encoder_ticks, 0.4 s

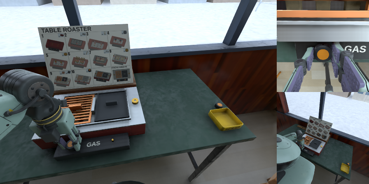R joints -105 101 65 134 -115 -99 147, 479 181 69, 0 0 -100, -1 -100 0, 34. Torso joints 539. Base. Camera 239 -14 477, 75 -13 -65, -17 -99 0
851,3200,2790,3568,735,919,3724,34,539,0,0,2048

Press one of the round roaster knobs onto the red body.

851,3193,2801,3575,747,923,3722,22,539,0,0,2048
